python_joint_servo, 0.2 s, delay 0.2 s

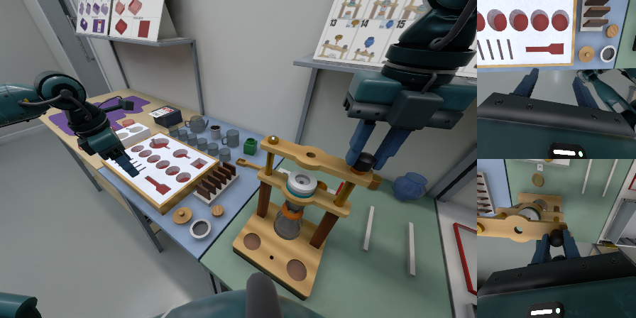R joints 146 42 -118 114 -49 87 71, 354 -168 1098, 0 1 -100, -18 -98 -1, 27. L joints 115 73 -109 107 -79 81 -10, 443 339 963, 14 -15 -98, -69 -72 1, 68. Torso joints 336. Base. Head 6 39. Camera 114 9 1275, 77 8 -63, 10 -99 0
right.servo_j([2.541, 0.736, -2.058, 1.989, -0.857, 1.524, 1.242])
right.gripper.move(0.027)
left.servo_j([2.000, 1.269, -1.900, 1.876, -1.383, 1.410, -0.176])
left.gripper.move(0.068)
torso.move(0.336)
base.move(0.000, 0.000, 0.000)
head.move(0.104, 0.682)

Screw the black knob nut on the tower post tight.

right.servo_j([2.578, 0.718, -2.105, 1.994, -0.843, 1.499, 2.098])
right.gripper.move(0.020)
left.servo_j([1.998, 1.269, -1.902, 1.877, -1.386, 1.406, -0.176])
torso.move(0.338)
